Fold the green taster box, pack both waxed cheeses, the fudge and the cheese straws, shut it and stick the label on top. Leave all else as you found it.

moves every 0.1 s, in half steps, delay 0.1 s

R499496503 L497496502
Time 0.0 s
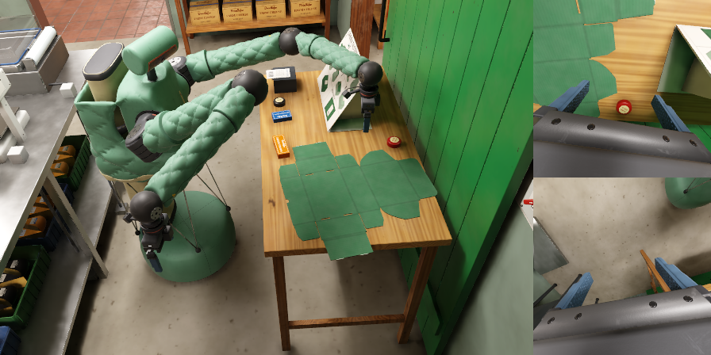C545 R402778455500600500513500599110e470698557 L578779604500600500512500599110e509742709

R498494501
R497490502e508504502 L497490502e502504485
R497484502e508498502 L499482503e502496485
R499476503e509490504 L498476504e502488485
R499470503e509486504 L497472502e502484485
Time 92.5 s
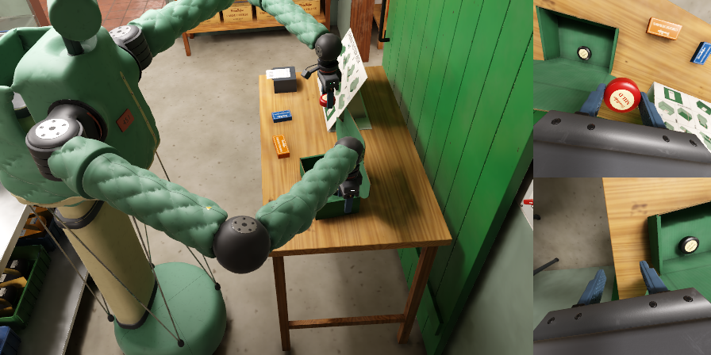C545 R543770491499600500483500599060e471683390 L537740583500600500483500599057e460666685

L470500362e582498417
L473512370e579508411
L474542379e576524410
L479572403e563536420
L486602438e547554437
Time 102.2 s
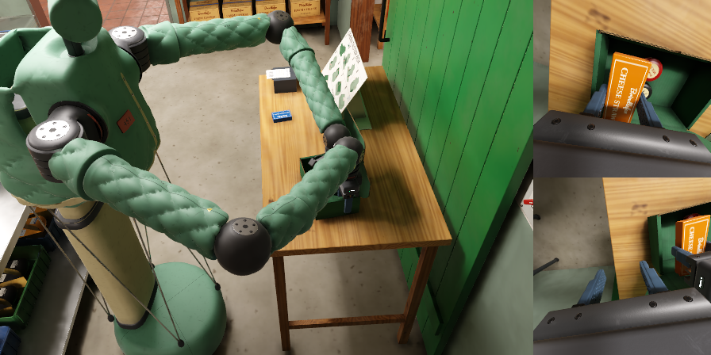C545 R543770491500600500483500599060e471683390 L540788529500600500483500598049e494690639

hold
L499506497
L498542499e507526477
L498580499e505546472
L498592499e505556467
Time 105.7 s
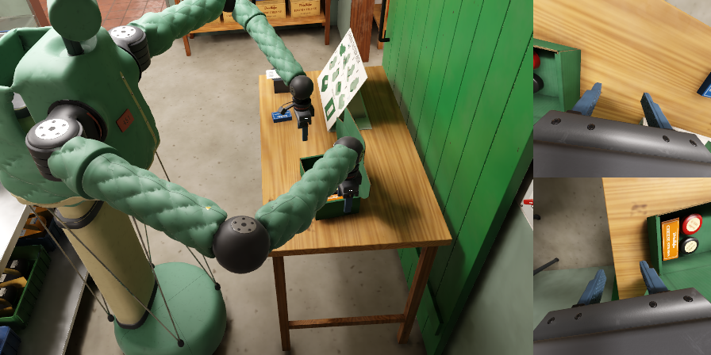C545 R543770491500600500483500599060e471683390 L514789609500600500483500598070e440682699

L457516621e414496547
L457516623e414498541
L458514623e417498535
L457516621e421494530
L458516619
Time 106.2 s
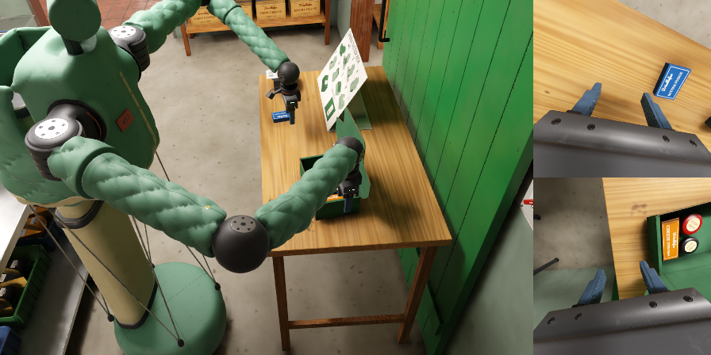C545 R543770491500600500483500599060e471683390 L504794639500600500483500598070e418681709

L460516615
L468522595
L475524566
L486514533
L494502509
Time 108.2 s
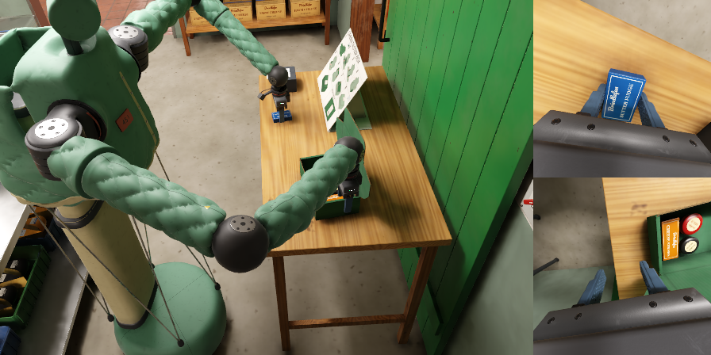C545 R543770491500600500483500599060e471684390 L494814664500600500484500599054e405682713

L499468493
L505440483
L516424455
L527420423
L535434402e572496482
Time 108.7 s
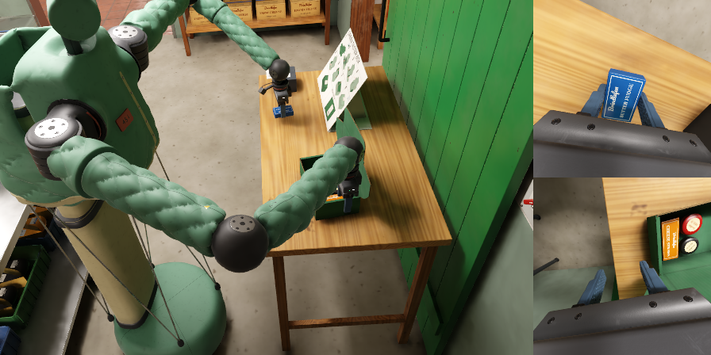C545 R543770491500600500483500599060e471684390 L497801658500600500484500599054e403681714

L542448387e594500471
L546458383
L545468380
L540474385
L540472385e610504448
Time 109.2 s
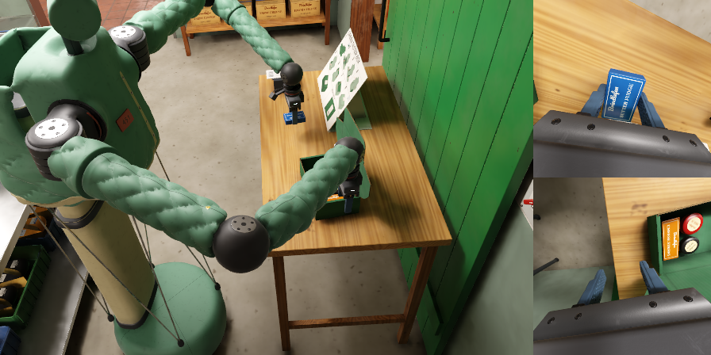C545 R543770491499600500483500599060e471684391 L510790625500600501483499599054e427681706

L543472379e616502439
L542472381e611504435
L543474379e609508428
L544474382e604508424
L544476382e602502419
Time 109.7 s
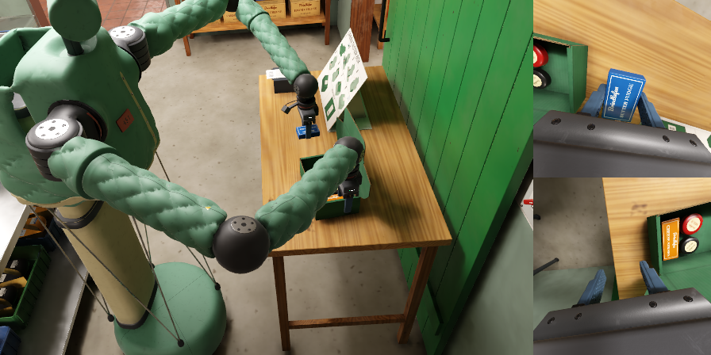C545 R543770491500600500483500599060e471684390 L523783592500600500484500599054e455681689

L540482385e598504413
L542492381e598512404
L540506387e589520403
L529524419
L515538452
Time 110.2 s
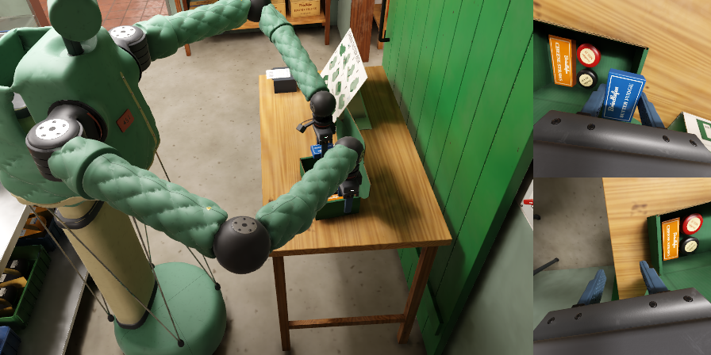C545 R543770491500600500483500599060e471683391 L534784563500600501483499599054e476684668

L505528483
L499508497498498499500
hold
hold
L498540495
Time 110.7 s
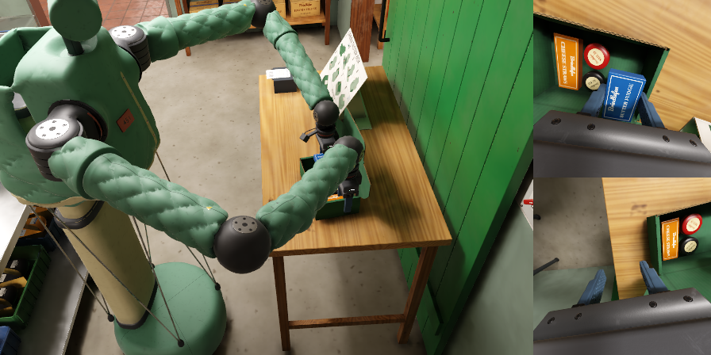C545 R543770491500600500483500599060e471683390 L535788562500600500483500598054e478686665

L500584494e521544463
L499598497501502498500
L500582500
L496562500
L496540498500500500500
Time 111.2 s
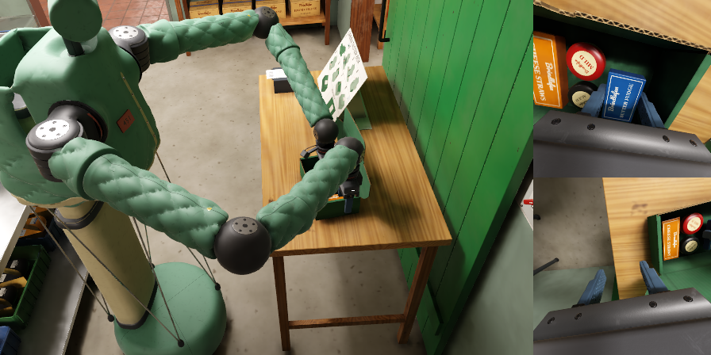C545 R543770491499600500483500599060e471683391 L535809561500600500484500599054e480695661

L496516498
hold
hold
hold
L498498499500500500514
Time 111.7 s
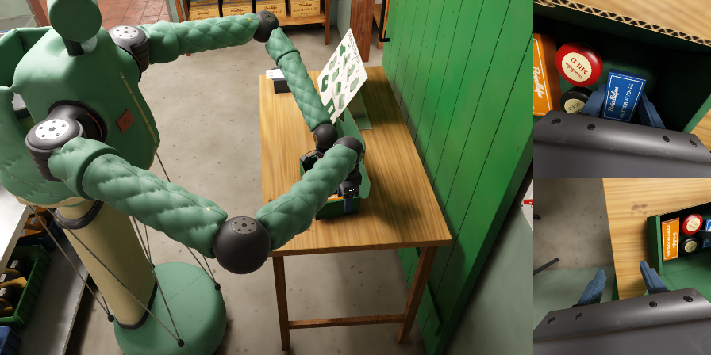C545 R543770491500600500483500599060e471683391 L535813561500600500484500599054e480698660

hold
hold
hold
L496490498
L496462498e507488494
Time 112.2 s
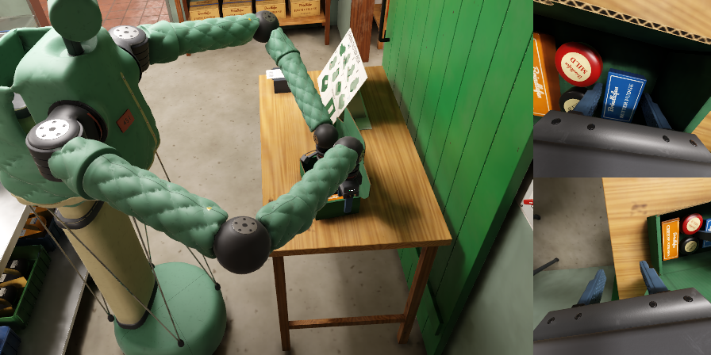C545 R543770491500600500483500599060e471683391 L535813561500600500484500599068e480698660

L498428499e506468500
L498394499e503452508
L497374497
L496362494
L494364493e500448506
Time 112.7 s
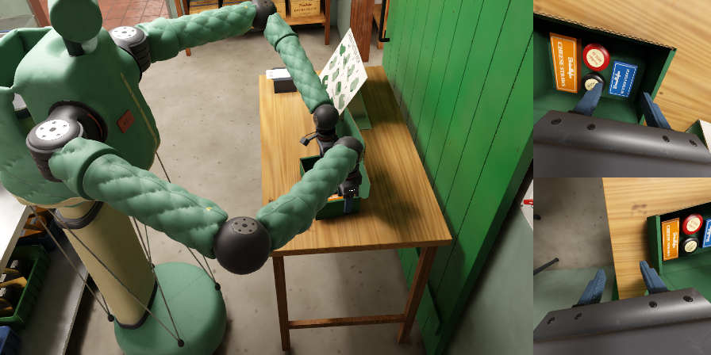C545 R543770491500600500483500599060e471683390 L535785561500600500483500599068e478685666

L493364491e500444504
L495362491e502446501
L494364493e500448500
L497366492e502452496
L515370491e511456483
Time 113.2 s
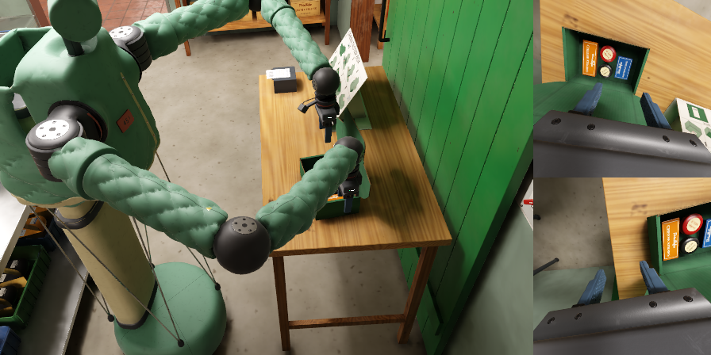C545 R543770491500600500483500599060e471683390 L534748559500600500484500599068e475668669

L536382491501500498500e516460476
L566414492502500490500e525470465
L584460495506500481500e528488462
L580492500505500478500e527502466
L559510503504500480500e518506477
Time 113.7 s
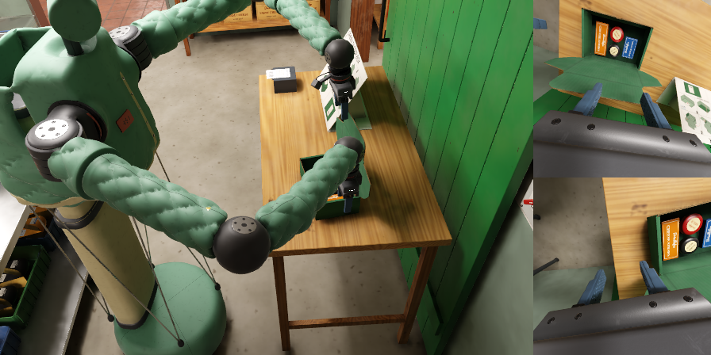C545 R543770491500600500483500599060e471683391 L551730558511599502484500599068e479661664

L527510502502500486500e513510484
L506502500
hold
hold
hold
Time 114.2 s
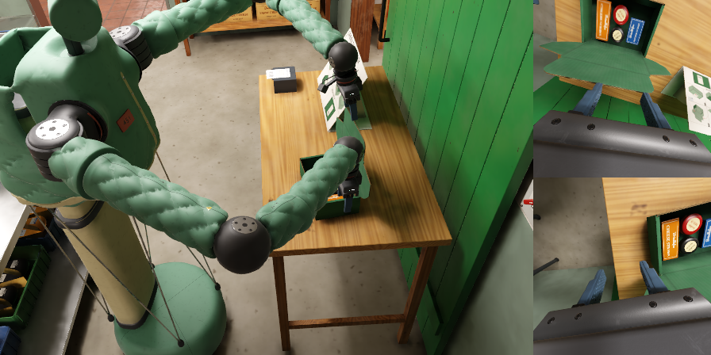C545 R543770491500600500483500599060e471683390 L555732559517598503484500599068e479661664

hold
L500498496
L500498496
hold
hold
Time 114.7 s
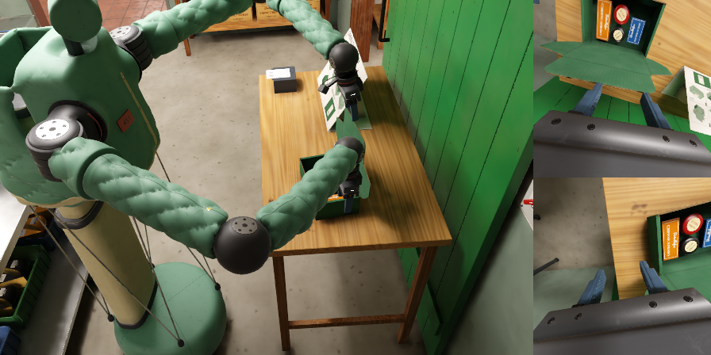C545 R543770491500600500483500599060e471683390 L556732558517598503484500599068e479661664

R496496498500500500460 L496496498500500500460
R496496498500500500460 L496496498500500500460
R499498497500500500460 L496496498500500500460
R499498497500500500467 L497496497500500500460
L497496497500500500466
hold
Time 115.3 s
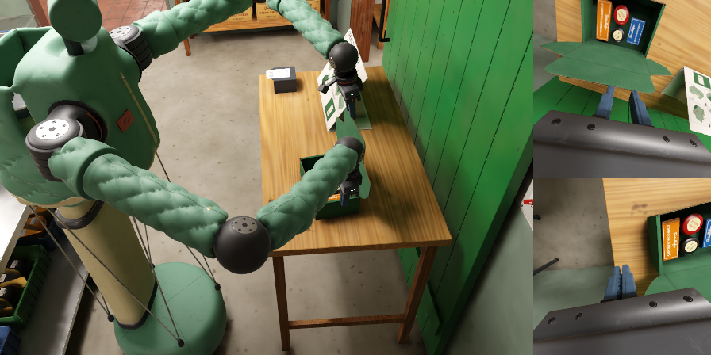C545 R543770491499600500483500599000e471683391 L556732558517598502484500599028e479661664

hold
hold
L498500499
L500510500
L497520501
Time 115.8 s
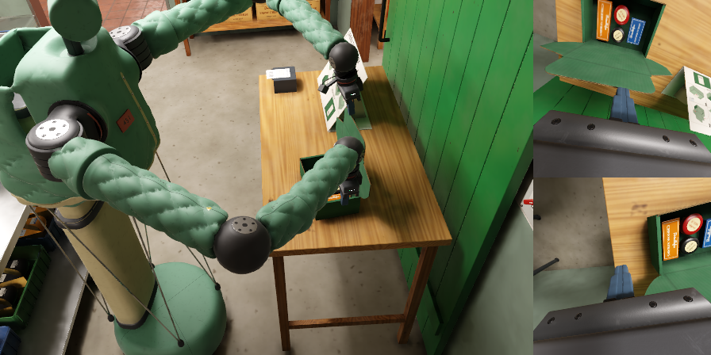C545 R543770491499600500483500599000e471683391 L556733558517598502484500599000e479662664

L478518495
L458510492
L446508489500498500500e504506495
L446510489
L463514491500500504500
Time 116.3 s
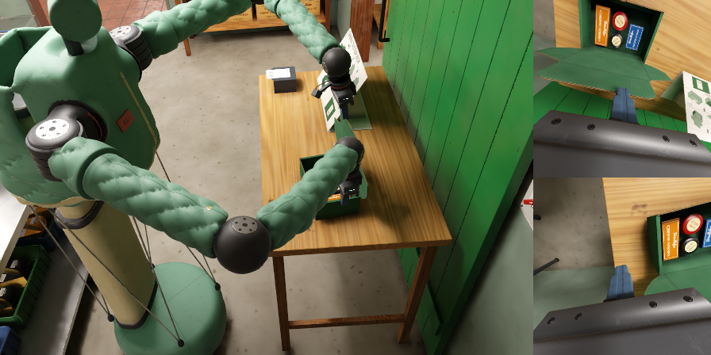C545 R543770491499600500483500599000e471683391 L549736558517598503483500599000e478663666

L474518494499500508500
L479526494498500514500
L473536493497500518500
L466554493496500520500
L466566493497500518500
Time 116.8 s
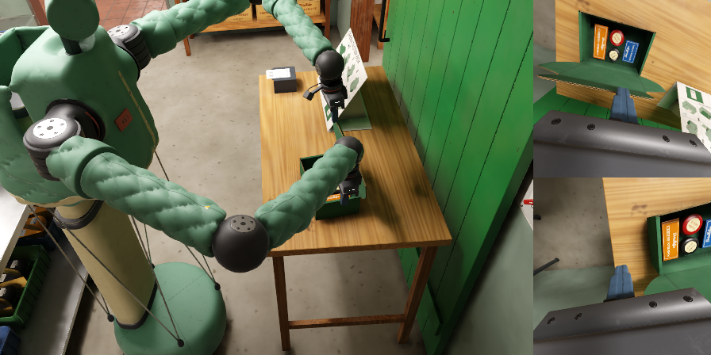C545 R543770491499600500483500599000e471683391 L540740556508600501483500598000e478666666

L473570493499500513500e513532484
L483568495e516530483
L497564497e516536483
L511560500e518530477
L518558503
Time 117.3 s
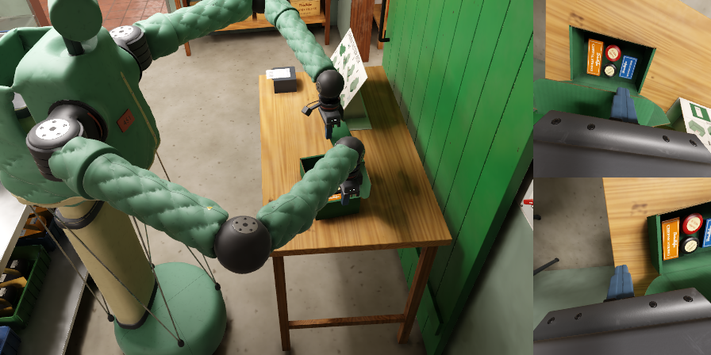C545 R543770491499600500483500599000e471683391 L537758555500600500483500598000e480674664

L524540503
L516520502
L500502500
L482472497
L468446498
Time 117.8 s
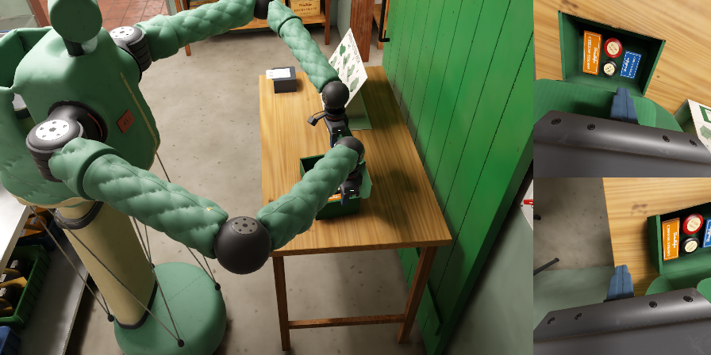C545 R543770491499600500483500599000e471683391 L541765556500600500483500598000e480675663

Re506508511 L471430514e490476515
L480426537e478472528
L488432566e462476545
R502498501 L490444593e449484557
R520494499 L494482610e444500559
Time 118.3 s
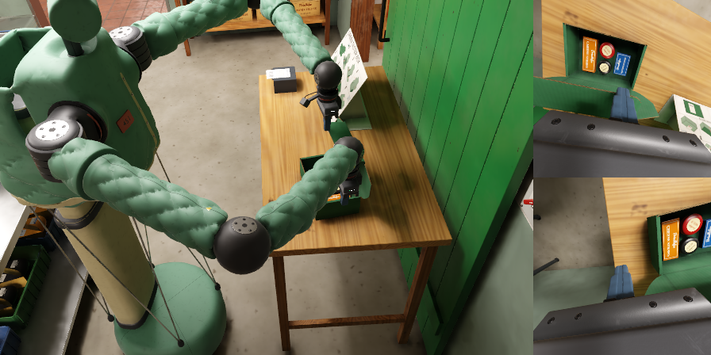C545 R543770491499600500483500599000e471683391 L535749564501600500483500598000e473669672

R543490500 L495518619e442516556
R568490502 L504542618e448524548
R581490507 L516554608e463528532
R571494516 L540570583e493530506
R551496527 L556576553e523528481
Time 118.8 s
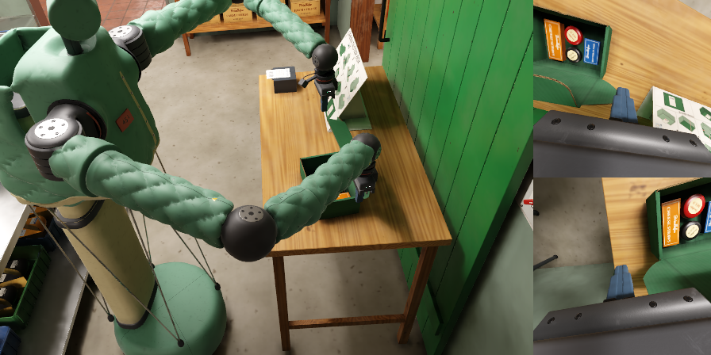C545 R559768493499600500483500599000e477683401 L538757598500600500483500598000e455673689

R529502525 L550556510
R514498519 L532530479
R503496510 L514508476
hold
hold
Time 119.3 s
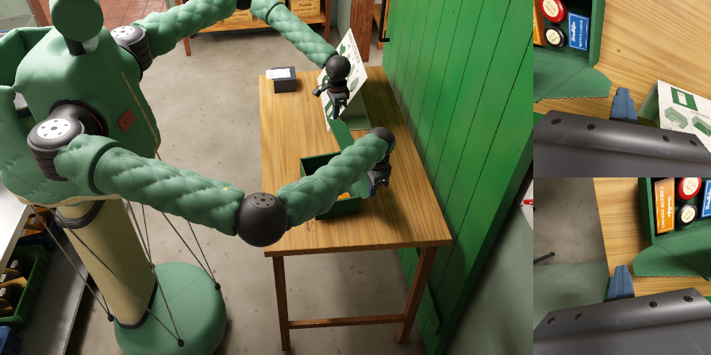C545 R566769498499600500483500599000e480685407 L548768599500600500483500598000e460676685

hold
hold
hold
R500498496
R500498494
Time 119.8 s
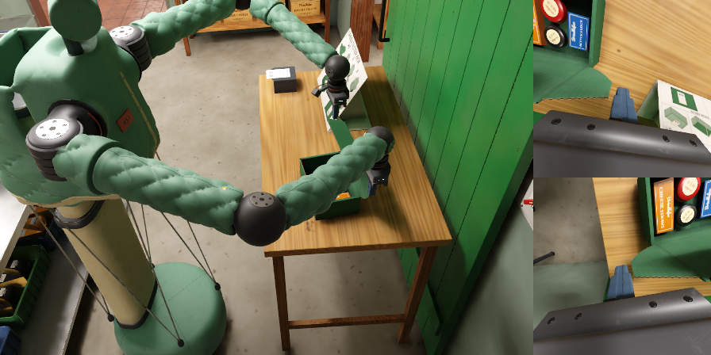C545 R566769498499600500483500599000e480685408 L548768600500600500483500598000e460676685

L497494497
hold
hold
hold
R500496511 L504498491
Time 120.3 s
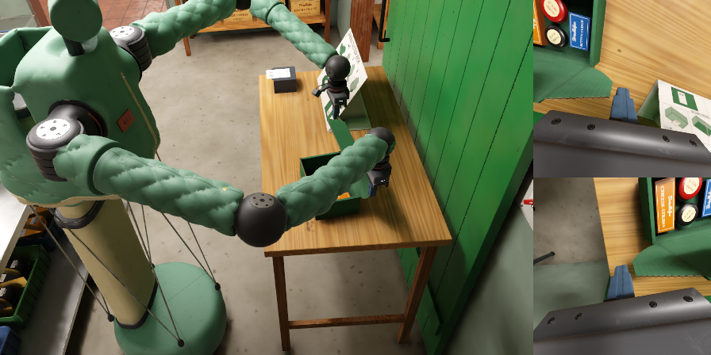C545 R566769498499600500483500599000e480685407 L548768599500600500483500598000e460676685

R501494520501498498500 L507498483
R500494515 L506498485
R498496506 L500496489
R487496499 L490496494
R477496497500500500500 L480496492
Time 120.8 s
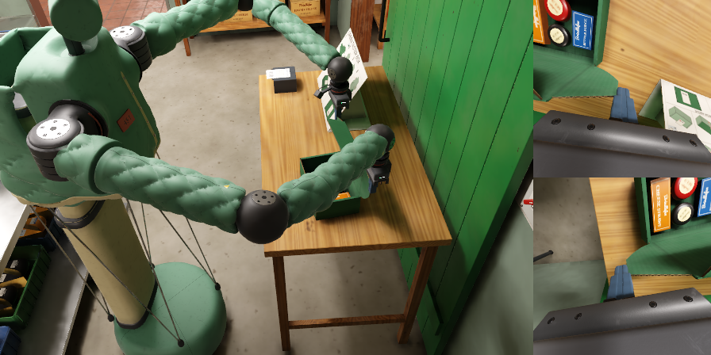C545 R566768501500600500482500598000e481685409 L549768597500600500483500598000e462676683

R470496499 L470496488
R465496501 L466496484
R457496504 L461496480
R452498511e501504503 L459496473e507502494
R451498519 L460496466e513502488
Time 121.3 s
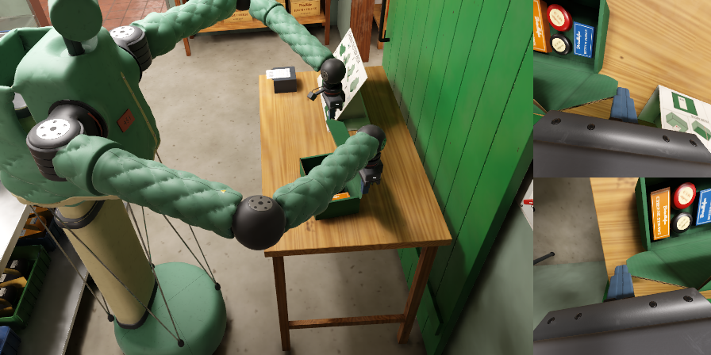C545 R558768501500600500483501598000e478684404 L541768594500600501483499598000e460676685

R451496525502500505500 L463496459496500505500e520502482
R458496528505502526500 L472494456486500523500
R467494532506502548500 L481492458476498542500
R473496539508504566500 L488494454470494557500
R478498543508506575500 L495496453466492566500
